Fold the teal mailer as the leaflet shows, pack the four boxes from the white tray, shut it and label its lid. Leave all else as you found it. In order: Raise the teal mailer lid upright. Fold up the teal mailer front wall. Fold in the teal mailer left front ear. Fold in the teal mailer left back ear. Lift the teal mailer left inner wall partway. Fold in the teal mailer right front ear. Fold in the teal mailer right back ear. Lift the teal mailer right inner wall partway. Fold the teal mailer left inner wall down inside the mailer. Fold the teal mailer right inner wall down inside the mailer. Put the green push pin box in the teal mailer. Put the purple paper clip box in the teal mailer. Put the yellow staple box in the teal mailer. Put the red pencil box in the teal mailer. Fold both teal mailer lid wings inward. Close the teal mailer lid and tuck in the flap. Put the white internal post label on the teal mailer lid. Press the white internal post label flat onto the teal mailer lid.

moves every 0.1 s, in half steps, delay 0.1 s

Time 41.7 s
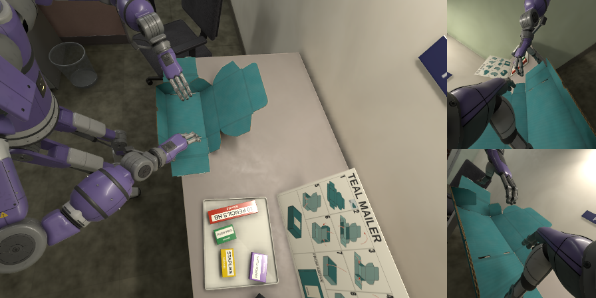C565 R476685335532591526566459563096t515488623i521606624m504606625r487607621e394636253 L470673395528596501463510592096t515536606i521370607m504369608r488369604e404632472

R455500478513534485500 L526564458516526491500
R453504487511534484500e363576558 L516586476511516494500e518528466
R454508497511532484500e365574582 L504602491e497534476
R470514524506524489500e406570590 L500596500e489534484
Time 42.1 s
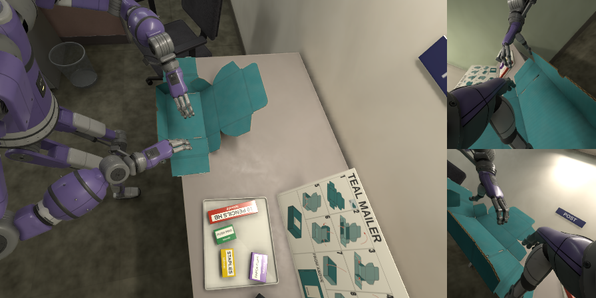C565 R467685332547585526574447541096t515488623i521606624m504606625r487607621e367650264 L475688388533594507478501598096t515536606i521370607m504369608r488369604e408638465

R488522551503512493500 L498578500
R499516547502504498500 L500558502
R500508522 L500540500
L500520500
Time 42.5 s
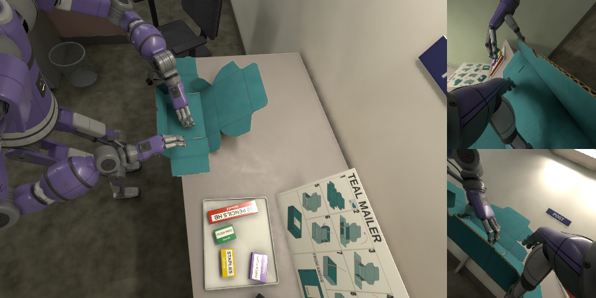C565 R465688339553582524575442533096t515488623i521606624m504606625r487607621e361659276 L475703388534594506478502598096t515536606i521370606m504369608r488369604e407643462

Li501501501
L498514502
Lt503499502i503501502
Li503502502
hold
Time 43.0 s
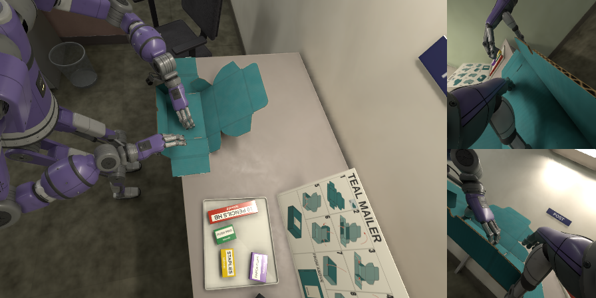C565 R465688339552582524575443533096t515488623i521606624m504606625r487607621e361659276 L475703388534594506478502598096t513537605i519369606m504369608r488369604e407643462

R502500500 Lt504499502i504502502
hold
Li504503503
Lt504499502i504503503
hold
Lt504498502i505504503
hold
Lt504498502
Lt504498502
hold
Li504505503
hold
Lt505497503
Li505505504
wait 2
R527500503498500502500
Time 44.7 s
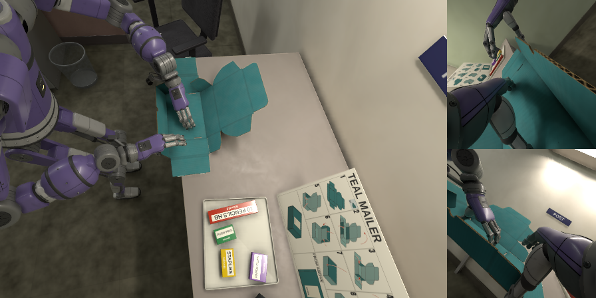C565 R465688339552582524575443533096t515488623i521606624m504606625r487607621e361659276 L475703388534594506478502597096t515537606i521369606m504369608r488369604e407643462

R554500505498502502500 Li504506504
R568494513499504504500
R563490520497506507500
R559490531498506509500
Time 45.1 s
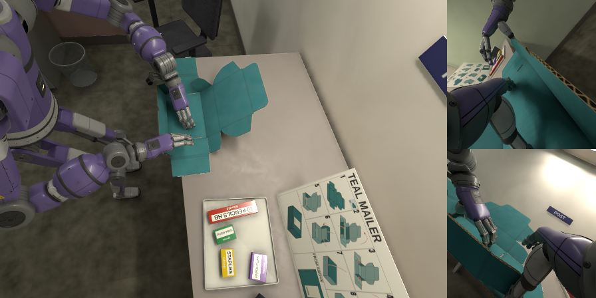C565 R475687341551583522577445532096t515487622i521606624m504606625r487607621e374663278 L475703388534594506478502597096t515537606i521370606m504369608r488369604e407643462

R553496542498508509500 Li504506505
R545502550496508509500
R532506559496508509500 Lt504496503
R517508564498508509500t500502501
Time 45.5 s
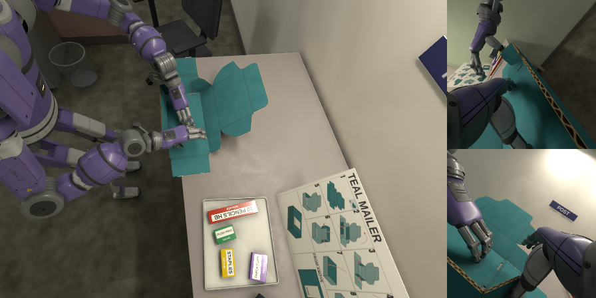C565 R485687350546587517582451529096t515486622i521606624m504606625r487607621e386669290 L475703388534594506478502597096t515537606i521370607m504369608r488369604e407643462

R503508567498508509500t500503501
R484508562496508509500
R467508558496510511500e488514562
R454508544496510511500e486508533 Li504507504
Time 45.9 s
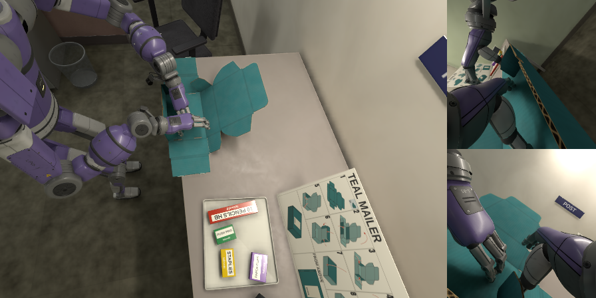C565 R484688362542590513586456526096t515489623i521606624m504606625r487607621e387673302 L475703388534594505478502597096t515537605i521370607m504369608r488369604e407643462

R451508530498508509500e481504518
R462506516499506506500t501500499e482504510
R479504508t502500499
R490502502t502500499
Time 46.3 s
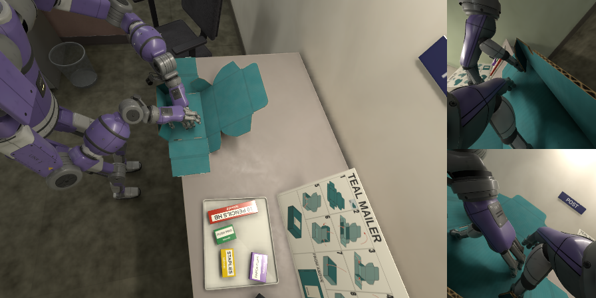C565 R474690369536593509590463521096t514491623i521606624m504606625r487607621e383674308 L475703388534594506478502597096t515537605i521370607m504369608r488369604e407643462

R494502501t502501500
Li504507505
L496516503
hold
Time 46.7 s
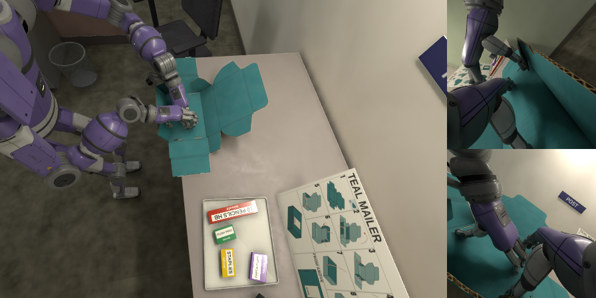C565 R473690369536593509590463521096t516493623i521606624m504606625r487607621e382674308 L475703388534594506478502597096t515537605i521370607m504369608r488369604e407643462

Rt501499500
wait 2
R534498485
R567496468
R571494447500500498500t499499500 Lt504496503
R554496432t499496500
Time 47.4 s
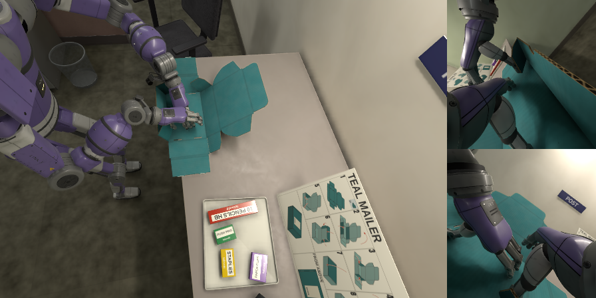C565 R482690365536593509590463521096t517492623i521606624m504606625r487607621e390673304 L475703388534594505478502597096t515537605i521370607m504369608r488369604e407643462

R531498418500504500500 Li503507505
R514500418499508506500
R509498421496510519500e520478449
R510494429494510532500 Li503507505
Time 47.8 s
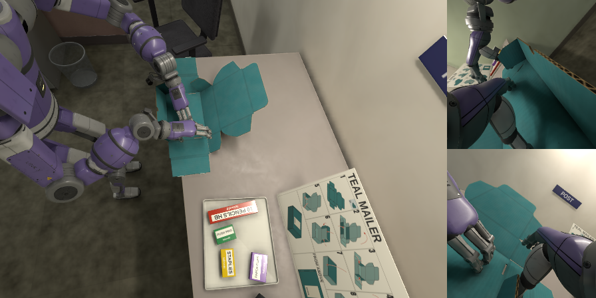C565 R487689348534594507592465518096t516488623i521606624m504606625r487607621e392669293 L475703388534594505478503597096t515537605i521370607m504369608r488369604e407643462

R511490433493508538500
R512492436495508538500
R516492448495508538500
R521494461498506539500 Lt503496503
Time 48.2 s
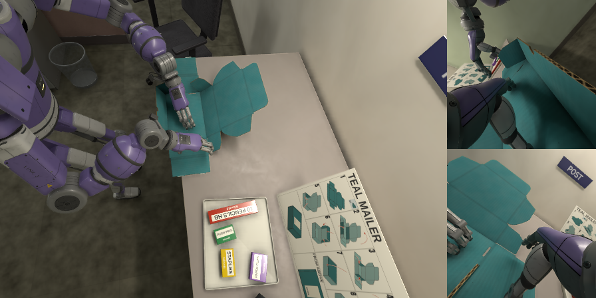C565 R488688334509600502599491513096t516488623i521606624m504606625r487607621e404664288 L475703388534594505478503598096t515537605i521370607m504369608r488369604e407642462

R528492476502504538500
R533494489504504538500
R535496499506502538500
R537496503506502540500
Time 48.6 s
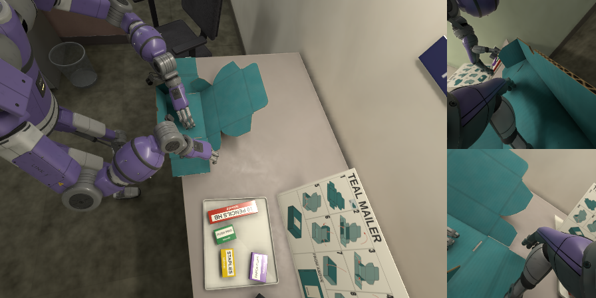C565 R493686329481598503598519510096t516488623i521606624m504606625r487607621e419659292 L475703388534594505478503598096t515537605i521370607m504369608r488369604e407643462

R535498503506502540500 Lt503497502
R535498503506502538500
R535498503506504538500
R535498503505504536500
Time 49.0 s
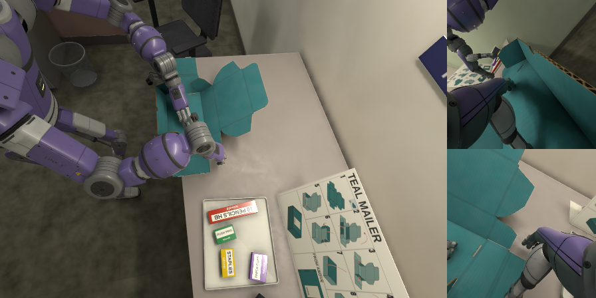C565 R499685330454588508589545510096t516488623i521606624m504606625r487607621e434649300 L475703388534594505478503598096t515537605i521370607m504369608r488369604e407643462

R534502507506502538500
R526508515505502536500 Li503507504
R503516536503502524500
R482524551502502510500
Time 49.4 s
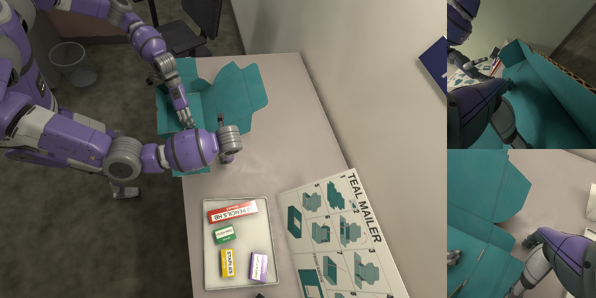C565 R504685333433573513574566511096t516488623i521606624m504606625r487607621e446637310 L475703388534594505478503598096t515537605i521370607m504369608r488369604e407642462

R460520536
R448506515499500496500
R442486504498498490500
R442470506497498486500e453546456
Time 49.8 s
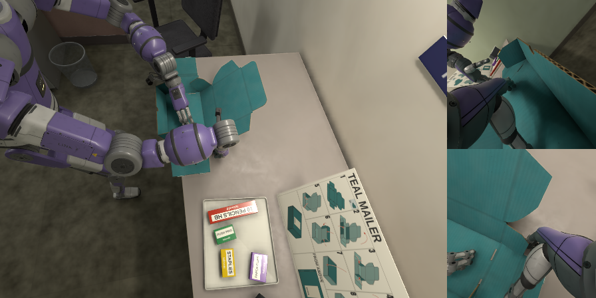C565 R495687339433573513574566511096t516488623i521607624m504606625r487607621e438648308 L475703388534594505478503598096t515537605i521370607m504369608r488369604e407643462

R444466517497498484500i501498501e460528451
R449470529497498484500e471514455 Li502507505
R454476544499498484500e480504463
R462488553499500484500e491498473
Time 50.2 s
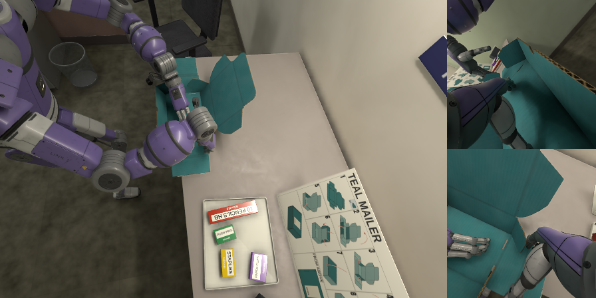C565 R484680344443581510582556510096t516488623i522606624m504606625r487607621e432652298 L475703387534594505478503598096t515537605i521370607m504369608r488369604e407643462

R469496561498498482500i500499500e498498488
R480504565496498482500e500504510
R495514564496498482500i500499500
R507524564498498482500
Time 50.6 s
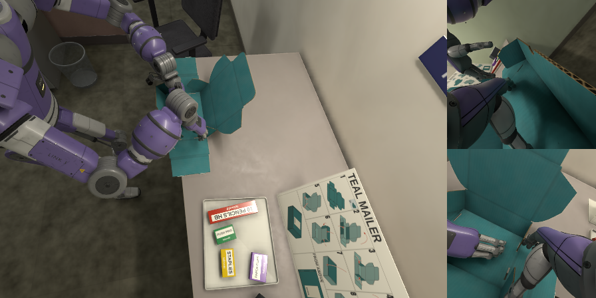C565 R479680356454588507589545510096t516488623i521605624m504606625r487607621e431652299 L475703387534594505478503598096t515537605i521370607m504369608r488369604e407642462

R515534556499498484500 Li503506505
R522538547499498484500
R518528529498500490500
R513516512i500501500 Lt503497502
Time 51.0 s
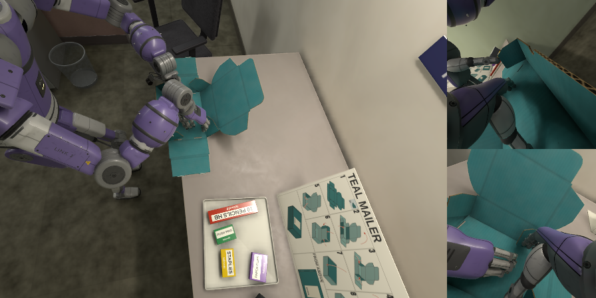C565 R482687367465593505593535510096t516488623i521604624m504606625r487607621e431654306 L475703388534594505478503598096t515537605i521370607m504369608r488369604e407642462

R509508504
R507506503i500501499
hold
hold
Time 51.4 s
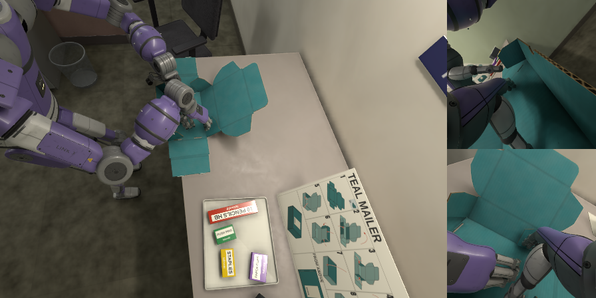C565 R484688368465594505593534510096t516488623i521604624m504606625r487607621e432654307 L475703388534594505478503598096t515537605i521370608m504369608r488369604e407642462

Ri500497501 Li504506504
Ri500495502
Ri500493502 Li504506503
Ri500495502
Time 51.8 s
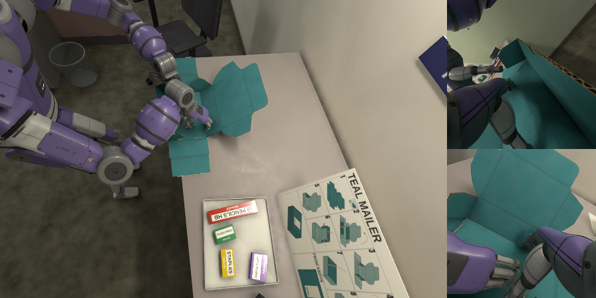C565 R484688368465594505593534510096t516488623i521601625m504606625r487607621e431654307 L475703388534594505478503598096t515537605i521370607m504369608r488369604e407642462

R502502500i500496501
Ri500506499
Ri500508498
R502502500i500507498
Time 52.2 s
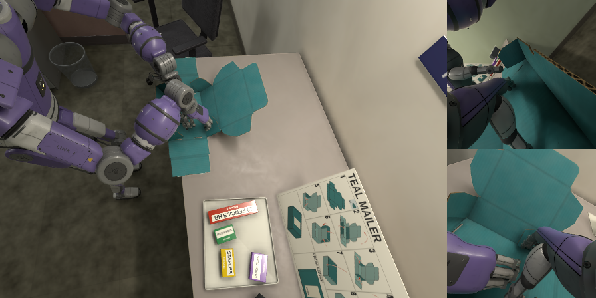C565 R484688368465594505593534510096t516488623i521601626m504606625r487607621e431654307 L475703388534594505478503597096t515537605i521370606m504369608r488369604e407643462

Ri501505498
hold
Li503506505
Ri500505498
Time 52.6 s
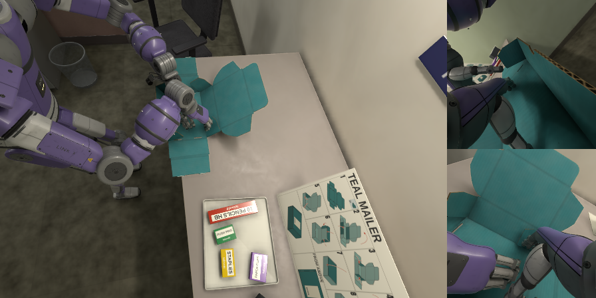C565 R484689368465594505593534510096t516488623i521603625m504606625r487607621e431654307 L475703388534594505478503597096t515537605i521370606m504369608r488369604e407643462

R500494500500498498500
R491456496495494487500i500506498
R482418489493490475500
R474410481494486469500
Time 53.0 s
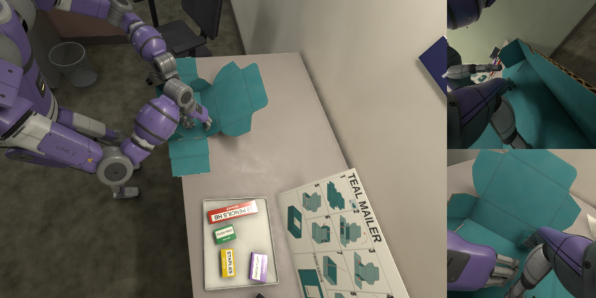C565 R483685368469595504594531511096t516488623i521605624m504606625r487607621e432654306 L475703388534594505478503598096t515537605i521370607m504369608r488369604e407643462

R472428471498486468500i500499500
R476458460504486467500i500497501
R478480451509486465500
R477494445511484465500 Lt502498501
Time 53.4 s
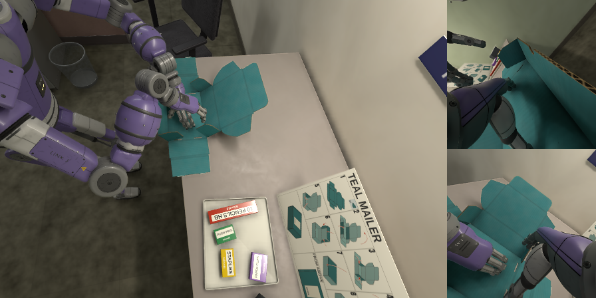C565 R478670361496600501598504522096t516488623i521606624m504606625r487607621e426653291 L475703388534594505478503598096t515537605i521370607m504369608r488369604e407642462

R477496445512484467500e426486395
R477498447512484467500e422474395 Li503506504
R480498449512486467500
R479498447512486467500
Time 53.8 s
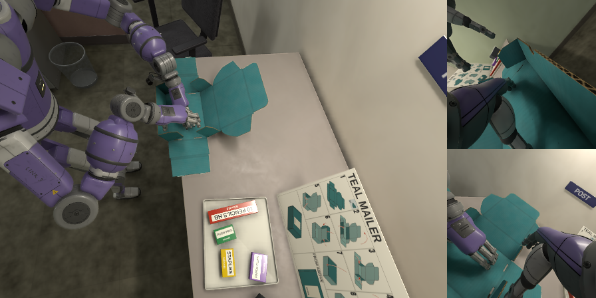C565 R474668350520597510592478532096t516488623i521606624m504606625r487607621e409649269 L475703388534594505478503597096t514537605i521370607m504369608r488369604e407643462

R479498445513484465500
R479502447513484465500
R480506451514486467500
R481514457516486466500 Lt503498501i504506503
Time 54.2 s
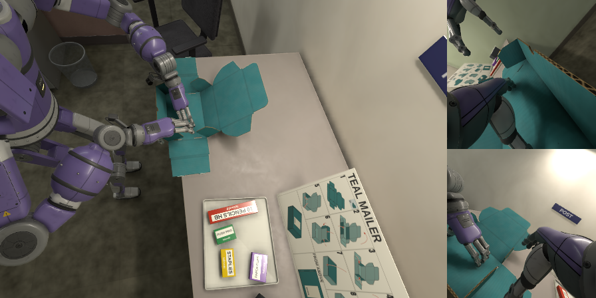C565 R470667339542588523579452538096t516488623i521606624m504606625r487607621e390636253 L475703388534594505478503597096t514537605i521370607m504369608r488369604e407643462

R483526456518486466500
R483540456518490468500
R483552456520492469500
R484558458520492469500 Lt504498501
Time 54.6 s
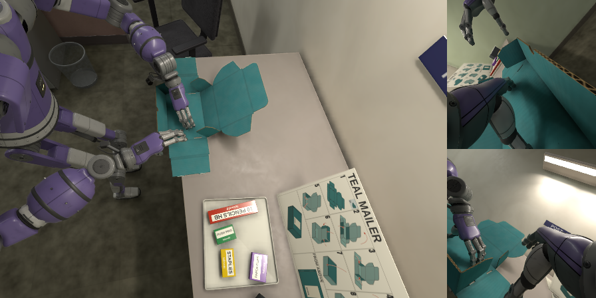C565 R467672331559572537561431538096t516488623i521606624m504606625r487607621e364646261 L475703387534594505478503597096t514537605i521370606m504369608r488369604e407643462

R484562460522490469500 Lt504498502i503506505
R485558464522490469500
R485558466522490469500
R485556466522490469500
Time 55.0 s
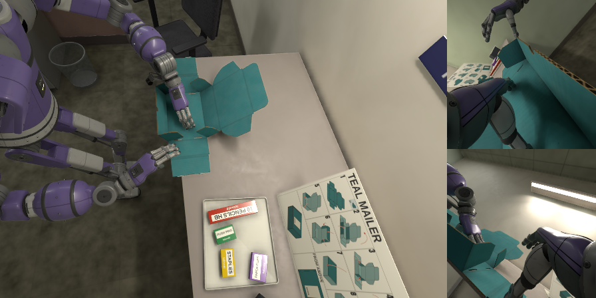C565 R463684323569550552541414529096t516488623i521606624m504606625r487607621e353661283 L475703388534594505478503597096t515537605i521370607m504369608r488369604e407643462

R494552471522490469500
R534530487515494481500
R575502507
R566462515495504505500 Li504506504
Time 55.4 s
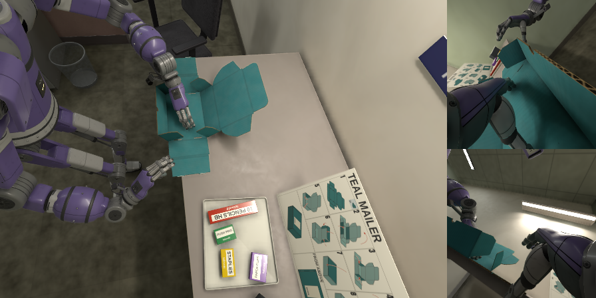C565 R464691319574531560524405519096t516488623i521606624m504606625r487607621e361667290 L475703387534594505478503598096t515537605i521370607m504369608r488369604e407643462

R536430515490510512500
R512414520487516517500t499500500
R510412531487518517500
R511418545487518517500 Lt502497501
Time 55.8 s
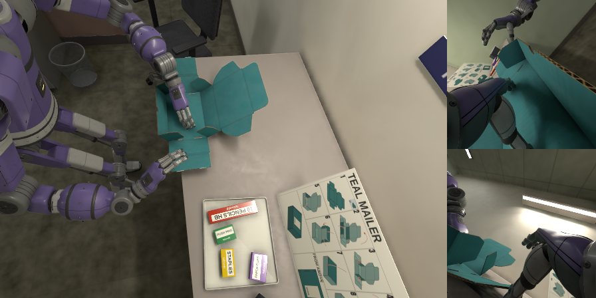C565 R473678323575542552534409523096t517486622i521606624m504606625r487607621e360663283 L475703387535594505478503597096t515537605i521370607m504369608r488369604e407643462

R511426555489518518500t498503501
R509434565489518518500t498504501
R507442574489518518500t498506501
R506456578492520520500t498506502 Lt503498501
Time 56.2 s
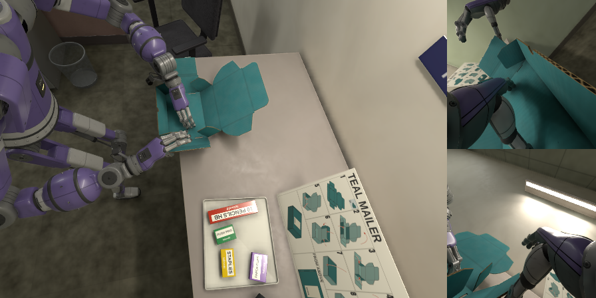C565 R475663335574556538549417525096t515485622i521606624m504606625r487607621e366657272 L476703388534594506477502597096t514537605i520370607m504369608r488369604e407643462

R506470580492520520500e592514500
R505486585492518520500t500505501
R502496579492516520500 Li506506505
R497504535495506515500
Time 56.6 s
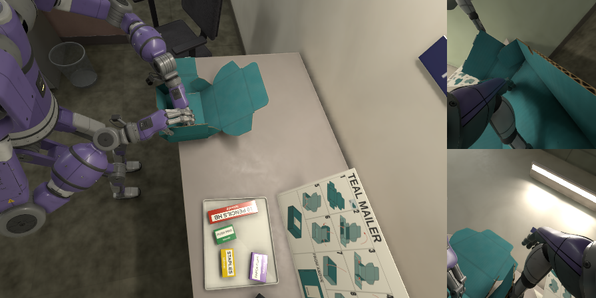C565 R475658352570568525564426522096t513490623i521606624m504606625r487607621e383664279 L476703388534594506477502597096t515537605i520370607m504369608r488369604e407643462

R494508479497494507500t502500500
R491512433500488500500
R485514417502484498500t503498500
R471522426499482504500e455408409 Li506506504
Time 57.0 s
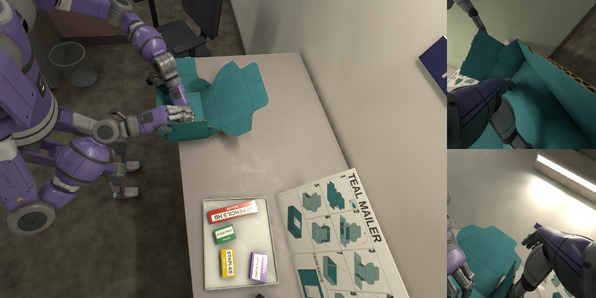C565 R474660346566571526566429526096t514491623i521606624m504606625r487607621e378654266 L476703388535594505477503597096t515537605i521370608m504369608r488369604e407643462

R459526439496482511500e462408422 Lt503499501
R471518465496490509500t501499500
Rt499498500
Li506505503
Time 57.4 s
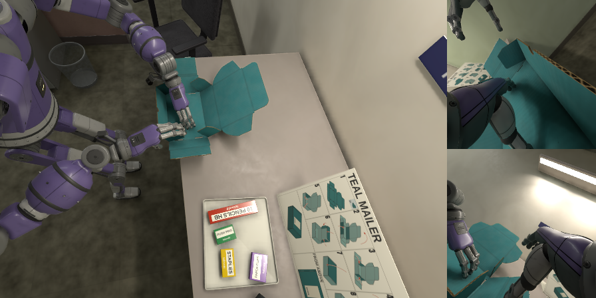C565 R467664336559574531566433534096t516489623i521606624m504606625r487607621e373642256 L476703387535594505477503597096t515537605i521371608m504369608r488369604e407643462

R502502502500500500500
hold
hold
R512498508493486507500t500502500i500499500m500497500r500497500 L495494503t501496504i503506505m500503503r500503503
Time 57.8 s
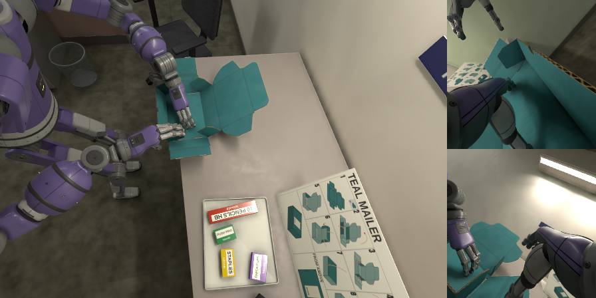C565 R467664336559574531566433534096t515488623i521606624m504606625r487607621e373642256 L476703388534594505477503597096t515537605i521370607m504369608r488369604e407643462

R519496515486472513500t500507501i500494501m500491500r500491500 L495474503503500504500t500491509i501509508m500509508r500509507
R526494515483466516500t500512501i500491501m500487500r500487500 L496456501499488506500t500488511i499512510m500512510r500513510
R522494516485468517500t500515501i500491501m500487500r500488500 L496448499498476511500t499490507i498512508m500513509r500512509
R521496514485470515500t500513500i500489500m500487500r500488500 L492452502498470511500t500492504i499513508m500513508r500512508
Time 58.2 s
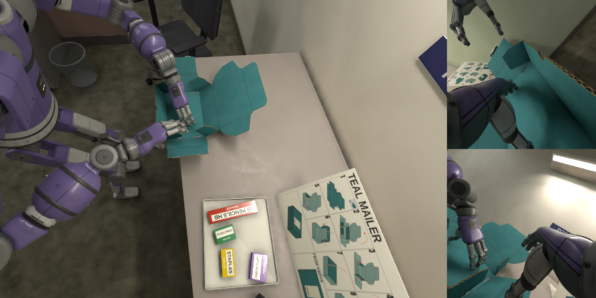C565 R470663339547582534563443552083t515498624i521598625m504595625r488595621e394624248 L474696388531595507472502596096t515527615i522381616m504380617r488380613e407641464

R521496512486472513500t500512500i500487500m500488500r500488500e565446499 L493456504498470511500t500495503i500511507m500512507r500512507
R521496514486472513500t500513500i500488500m500488500r500488500e555468507 L487460507496472511500t500496503i500505503m500505503r500505503
R520496516486472513500t500512500i500487500m500488500r500488500 L484460511496472511500t500496502i500504502m500504502r500504502
R522498518485470509500t500510500i500488500m500490500r500490500 L481458516496472513500t500495503r500502501
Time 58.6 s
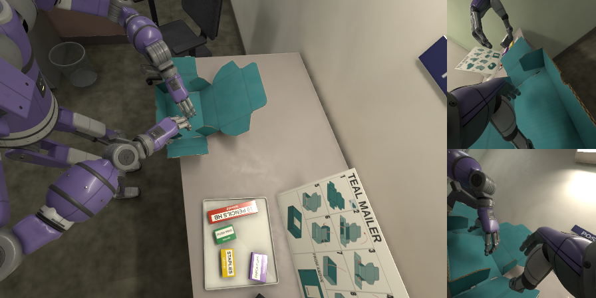C565 R474663341533589533557454568055t515512624i521584625m504581625r488582621e404617248 L472688389522597511454501589096t515520619i521392623m504392624r488391620e406641464

R527502521483468507500t500502500i500495500m500495500r500495500 L476456521497470515500t500496502m500501500
R527506525480466504500t500502500i500495500m500498500r500497500 L473458520497468515500t500487503i500510503m500506501
R527510525480464500500i500499500 L473464516496466513500t500497501i500501500m500500501
R529514525481466496500t500508498i500495499m500497499 L473474506496466511500i500497499m500499500
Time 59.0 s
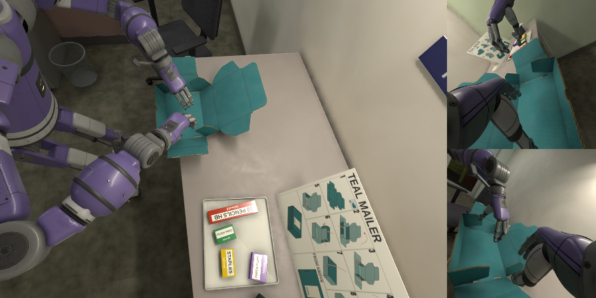C565 R479664346521594526540468586037t515520624i521573625m504572625r488572621e418617254 L466678393509599512434497575096t515509623i521399626m504396625r488393621e405639467

R529516525480468492500t500502500i500499500m500499500 L471486496496468511500t500502500
R529518523479468488500t500506499i500496500m500499500 L471494487496468511500t500500501
R531520522479468486500t500498501i500501501m500501501 L470500484498466511500
R531520522481468485500i500501500 L469504480498466509500
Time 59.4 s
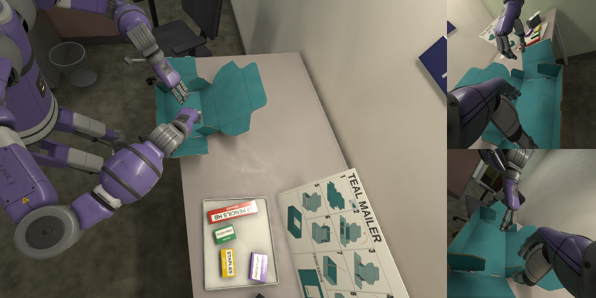C565 R485668350521596517516479597029t515526624i521569625m504570625r488571621e428622263 L460675392498600509418493557096t515512623i521394624m504394625r488393621e405642465

R531520522481468485500 L469504478498468509500e507518476
R531522522479468488500 L469504480496466509500e507518476
R529520523479470488500 L472502481496466509500
R524518520482474489500 L474504483498470509500
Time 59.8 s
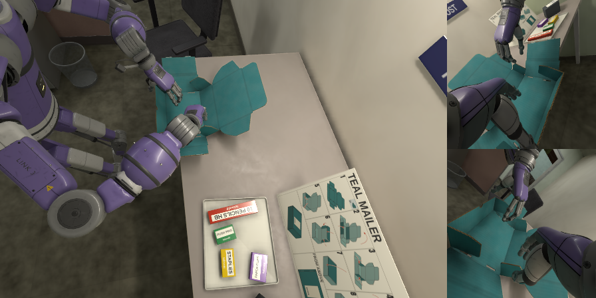C565 R492672355527596509491493599033t515523624i521571625m504571626r488571621e437625273 L453676388490599505407489535096t515512623i521394624m504394625r488393621e406646460

R514508509491486494500 L486502491
R505504503497496496500 L495502495500496502500
hold
L500500500
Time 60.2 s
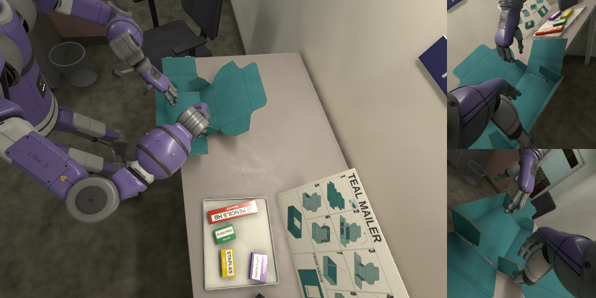C565 R495674357531595506482500598033t515523624i521571625m504571626r488571621e439625276 L450676386487599504404486525096t515512623i521394624m504394625r488393621e406648457

hold
Rt500502500i500499500m500498500r500499500 L500502500
R502520502t500505500i500496500m500494500r500495500 L500536500500494500500
R507546503500502500500t500505500i500496500 L498578502500488500500
R507558505500504500500t500505500i500496500m500494500r500495500 L497592505500488500500
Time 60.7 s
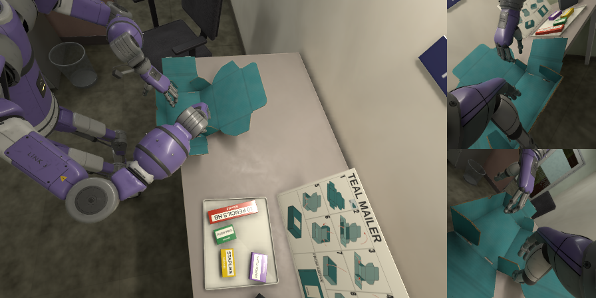C565 R495677357531595505482500598027t515526625i521569625m504567626r488568621e438627277 L450681386486599503404486522096t515512623i521394624m504394625r488393621e403651457

R507548507t500505500i500496500m500494500r500495500 L499576504
R505536505500502500500t500504500i500496500m500494500r500495500 L499554504500502500500
R505522503t500505500i500496500m500494500r500495500 L499536506500510500500
R504512501t500505500i500496500m500494500r500495500 L501518506
